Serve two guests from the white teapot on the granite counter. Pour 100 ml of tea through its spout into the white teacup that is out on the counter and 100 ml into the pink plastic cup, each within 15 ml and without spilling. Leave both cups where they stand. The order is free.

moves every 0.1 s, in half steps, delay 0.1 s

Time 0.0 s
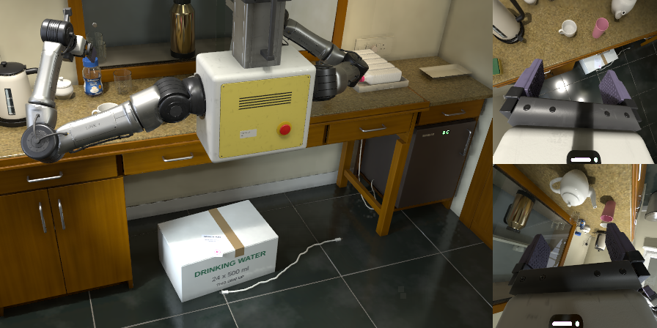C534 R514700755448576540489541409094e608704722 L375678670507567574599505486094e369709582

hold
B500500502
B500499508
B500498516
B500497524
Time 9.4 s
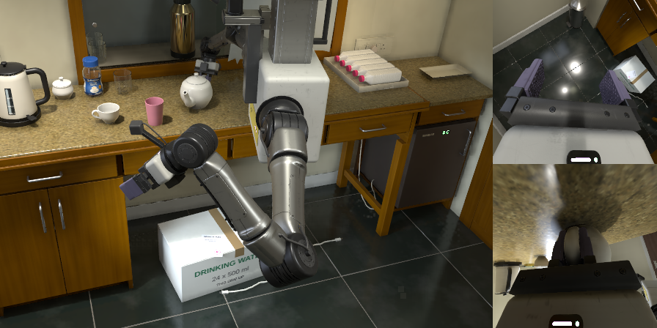C534 R468772814485589456595500468017e507691770 L448678499430567525537505593094e532709472

hold
R498490496
R498478496
R498460496
R500444500
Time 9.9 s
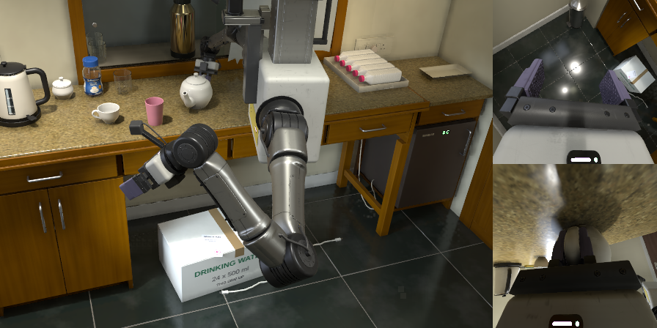C534 R468771813486590458595500469017e509689770 L449678499430567524537505593094e532709472

R500438504
R500452504
hold
R499490498
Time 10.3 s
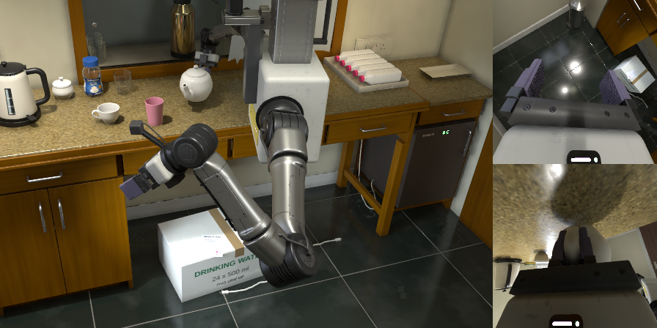C534 R468761814486590458595500469017e513682771 L449678499430567524537505593094e532709472

hold
R498492501491500504500
hold
R500494500492500502500
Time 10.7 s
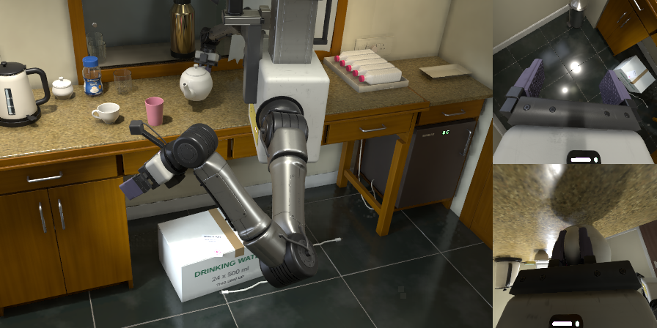C534 R468761813486589457595500469017e513682771 L449678499430567524537505593094e532709472

hold
R500492500492500502500
hold
R498492501493500503500
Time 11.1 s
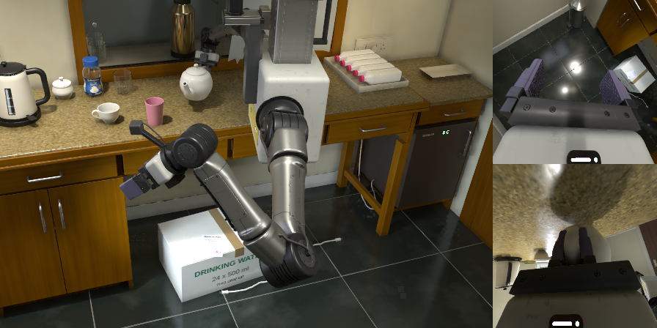C534 R468761813486589456595500469017e513683771 L449678499430567524537505593094e532709472

hold
R500492500
R499492498
R494488496492502502500
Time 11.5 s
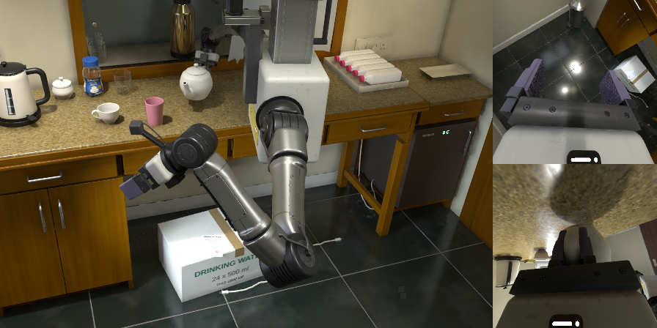C534 R468761813485589456595500469017e513683771 L449678499430567524537505593094e532709472

R487484495
R478478490496504502500
R470474488502508499500
R461468483504510498500
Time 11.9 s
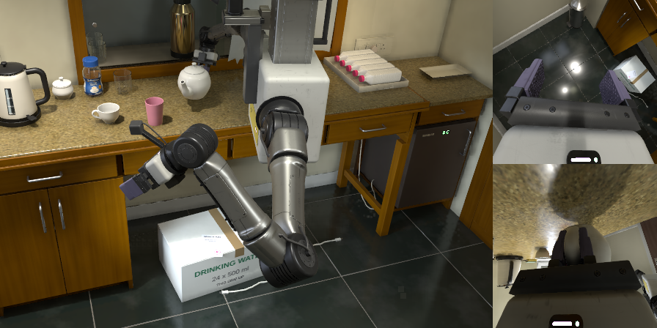C534 R465759812485589457594500467017e513682771 L448678499430567524537505593094e532709472

R452464478507510497500
R447464476509510496500
R449466475509512496500
R457472478509510496500
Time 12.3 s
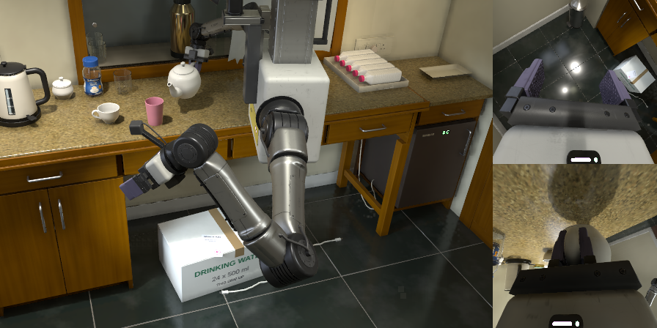C534 R456754808486594468592500460017e516677772 L449678499430567524537505593094e532709472

R464478484507508497500
R474484488502504499500
R481488491498502501500
R489490496496502502500
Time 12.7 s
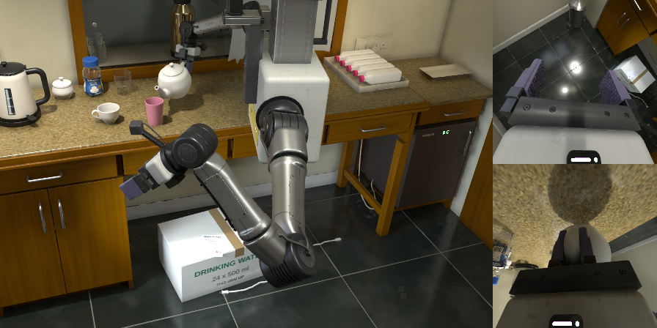C534 R448751805489597479589500454017e516676771 L448678499430567524537505593094e532709472

hold
hold
hold
R497488499496500502500
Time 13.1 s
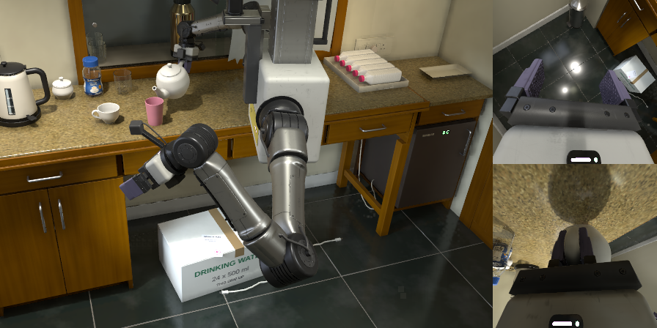C534 R447750804490597480588499453017e516676771 L449678499430567524537505593094e532709472

R497482499500500500500e511498499
R499474498505500497500e513494500
R498466496511500495500e513488500
R497460495513500494500e513486500
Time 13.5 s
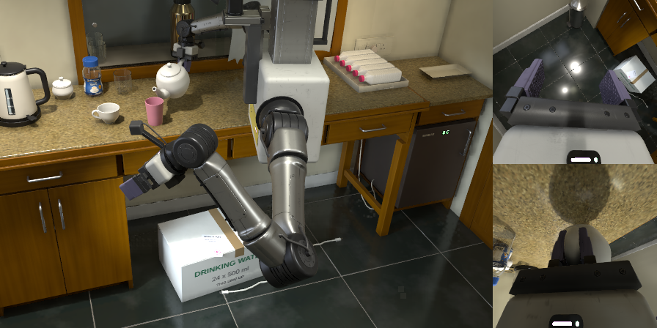C534 R447748804492598484588499453017e517675772 L449678499430567524537505593094e532709472

R495458494514500493500
R494456492514500493500
R493456490514500491500
R493456490512500492500
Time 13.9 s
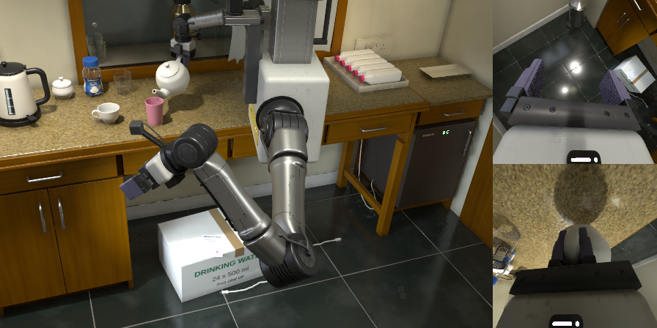C534 R447741802500600500588500453017e519673771 L449678499430567524537505593094e532709472

R493460490513500494500
R494468492507500497500
R496478495502500499500
R496486497498500501500
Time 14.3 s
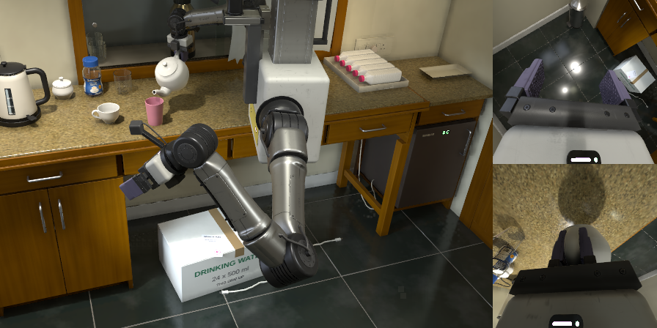C534 R446734800507599512588500453017e519671771 L449678499430567524537505593094e532709472

hold
hold
hold
hold
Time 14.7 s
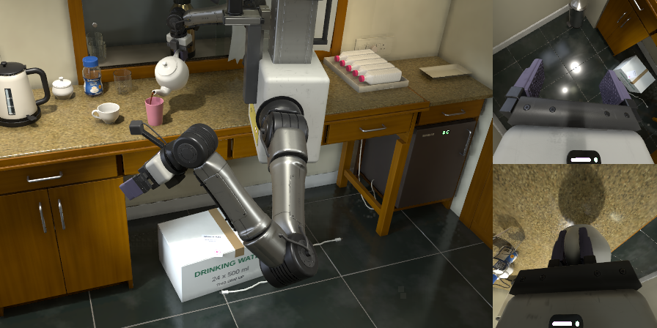C534 R446733800508599513588499453017e519671771 L449678499430567524537505593094e532709472

hold
hold
hold
hold
